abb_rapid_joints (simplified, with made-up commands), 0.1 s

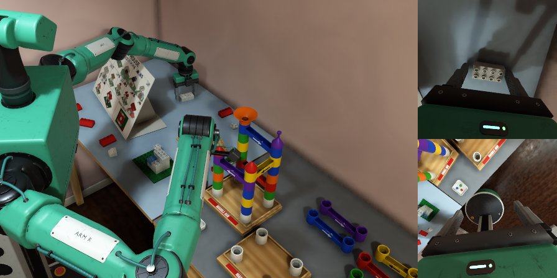R joints 96 39 -82 117 99 -98 79, 484 -129 368, 0 0 -100, 0 -100 0, 110. L joints 62 67 -98 38 112 -61 77, 489 807 19, 0 -1 -100, 94 35 0, 79. Torso joints 669. Base. Camera 436 -921 1234, 7 75 -65, 100 -8 2
T_ROB_R: MoveAbsJ [95.8,39.1,-82.4,117.2,99.2,-97.9,79.1], v10, fine, tool0;
T_ROB_R: g_MoveTo 110.0;
T_ROB_L: MoveAbsJ [61.9,66.9,-98.1,38.2,112.0,-60.8,76.5], v10, fine, tool0;
T_ROB_L: g_MoveTo 79.3;
Set_torso [669.0];
Set_base [0.0,0.0,0.0];

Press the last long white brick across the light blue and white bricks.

Set_base [-0.1,0.0,0.0];
